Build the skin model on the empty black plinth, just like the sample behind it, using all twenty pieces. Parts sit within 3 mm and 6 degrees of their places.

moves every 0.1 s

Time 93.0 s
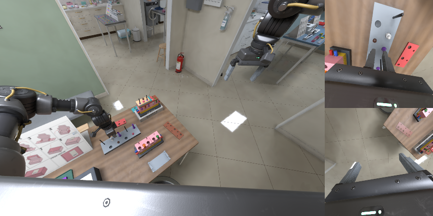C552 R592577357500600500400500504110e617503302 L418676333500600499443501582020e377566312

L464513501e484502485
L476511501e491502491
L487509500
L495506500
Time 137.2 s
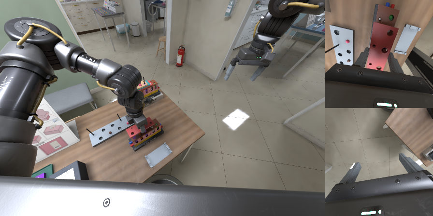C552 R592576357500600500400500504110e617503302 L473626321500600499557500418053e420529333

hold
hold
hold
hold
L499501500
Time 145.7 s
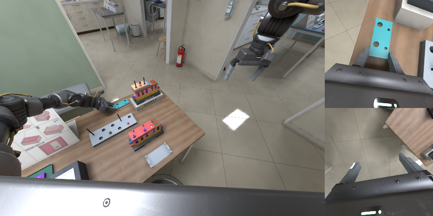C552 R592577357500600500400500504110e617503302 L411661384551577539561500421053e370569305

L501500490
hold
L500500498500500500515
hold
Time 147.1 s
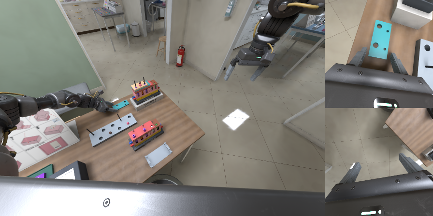C552 R592577357500600500400500504110e617503302 L412658382550578538561500421068e368566304

L506485504490500512500
L509488505486500518505
L511492507482500523500
L510495507480500525500
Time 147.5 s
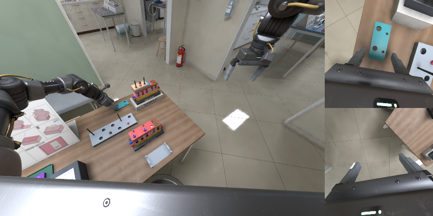C552 R592576357500600500400500504110e618503302 L415653384530593523561500421073e379556316

L508497506482500523500
L506499505485500520500
L504502503490500514500
L503504501494500508500e533512511
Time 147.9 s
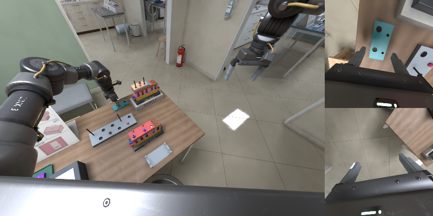C552 R592577357500600500400500504110e617503302 L417652386503600502561500421073e404553330

L501504500e515510505
L501503500
L500502500500500501500
hold
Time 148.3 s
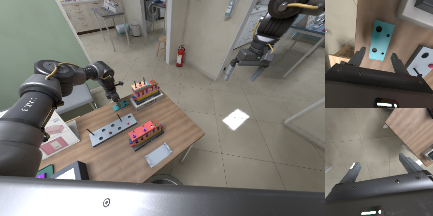C552 R592577357500600500400500504110e618503302 L418654386500600500561500421073e409556332

hold
hold
hold
L500505500
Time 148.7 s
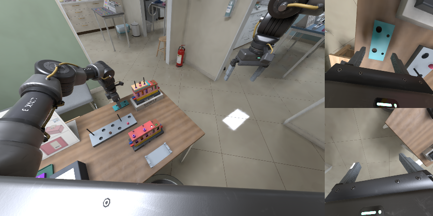C552 R592577357500600500400500504110e617503302 L418654386500600500561500421073e409556332

L500510500
L500516500
L500518500
L499515500
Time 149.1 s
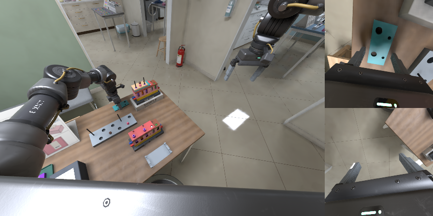C552 R592577357500600500400500504110e617503302 L417661386500600499561500421073e411561332

L499508500
L500503500
hold
hold
L500499500500500500470
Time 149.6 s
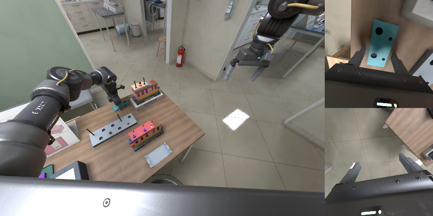C552 R592577357500600500400500504110e617503302 L417662387500600500561500421073e412563332

hold
L500500500
hold
hold
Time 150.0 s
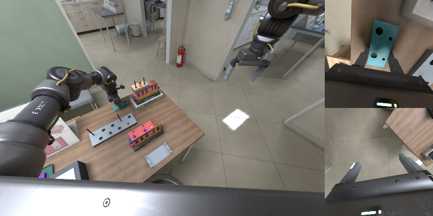C552 R592577357500600500400500504110e617503302 L417662387500600500561500421053e412562332

hold
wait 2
L500496500
L500491500
L500482500
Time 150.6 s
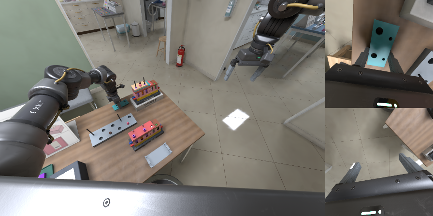C552 R592577357500600500400500504110e617503302 L418660387500600500561500421053e411561332

L501475498500499500500
L503468496500495500500
L507466492500489500500
L512467486500482500500
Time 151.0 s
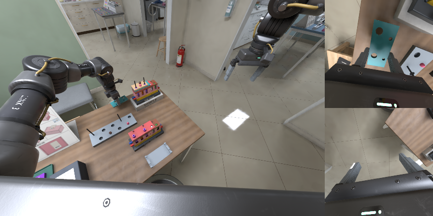C552 R592577357500600500400500504110e617503302 L420647384500600500570501428053e406552331

L517470481499475500500
L519475478499470500500
L521479476500466500500e487487493
L522481475500465500500e488483494
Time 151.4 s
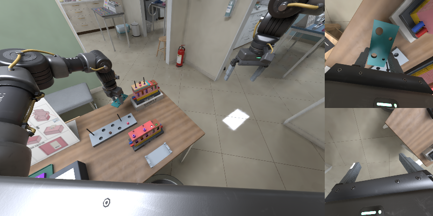C552 R592577357500600500400500504110e617503302 L428636375499600501594501466053e398545328

L523482474499465499500e494482496
L523484474499465499500e496486497
L523487474499465500500e499485498
L523491474499464500500e500490499
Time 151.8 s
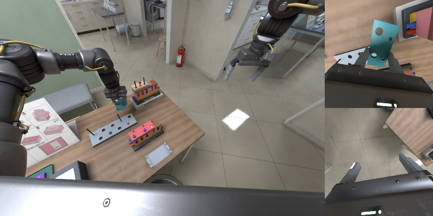C552 R592577357500600500400500504110e617503302 L437630364500600500599500516053e396538326

L523493475500464500500e503489500
L523494474500464500500e505491501
L523494474499465500500e506495502
L523494475499465500500e509492503
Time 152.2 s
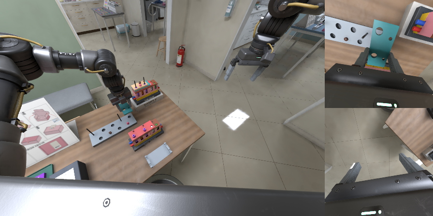C552 R592577357500600500400500504110e617503302 L446627355500600500581500558053e398535327

L522494475499465500500e510491503
L522494474500464500500e508495503
L523494474500464500500e512494504
L523495474500465500500e516490505
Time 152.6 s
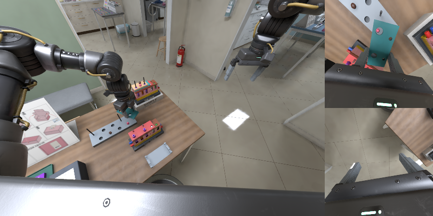C552 R592577357500600500400500504110e617503302 L457625343500600500537500593053e402532328

L523495475500465500500e517492505
L523497474499464500500e517496505
L522498474499464499500
L523498475500465499500
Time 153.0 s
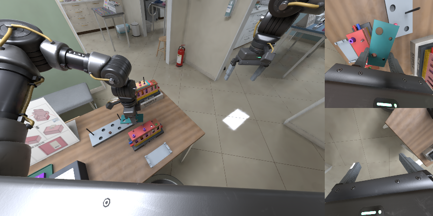C552 R592576357500600500400500504110e617503302 L465623334500600500492500600053e409530330

L522500476500466500500e525495506
L520502478500469500500e527491505
L516503482499475500500e520496504
L511504487499482500500e514501503
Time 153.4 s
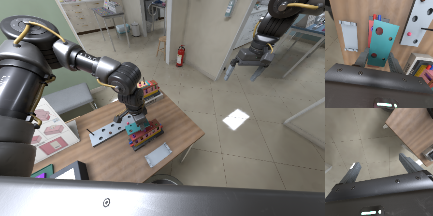C552 R592577357500600500400500504110e617503302 L473625324500600500448500585053e419528332

L506505492500490500500
L501504497500496500500
L500503499
hold
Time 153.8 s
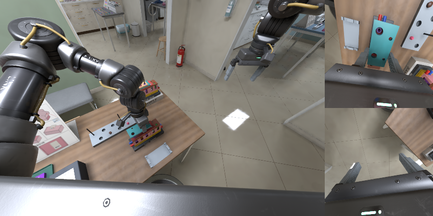C552 R592577357500600500400500504110e617503302 L475626322500600500443500582053e422529333

hold
hold
L500501500
L500504500
L499507500
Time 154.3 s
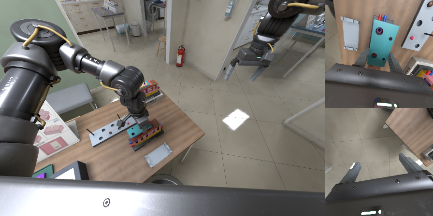C552 R592577357500600500400500504110e617503302 L475627323500600500443500582053e422530333

L499508500
L500509500
L500510500
L500510500
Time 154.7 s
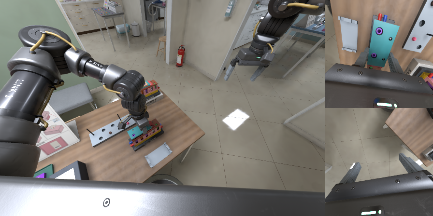C552 R592577357500600500400500504110e617503302 L475632323500600500443500582053e422534334

L500508500
L500504500
hold
hold
L500500499500500500515
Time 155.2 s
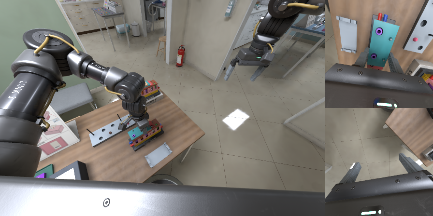C552 R592577357500600500400500504110e617503302 L475633323500600500443500582053e422536334

hold
L500500500
hold
hold
hold
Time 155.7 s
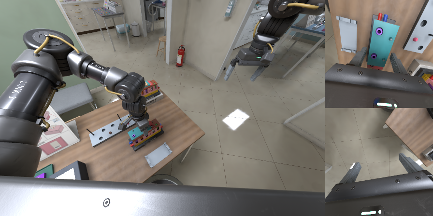C552 R592577357500600500400500504110e617503302 L475633323500600500443500582068e422536334

L500491500
L500482500
L500478500
L500480499
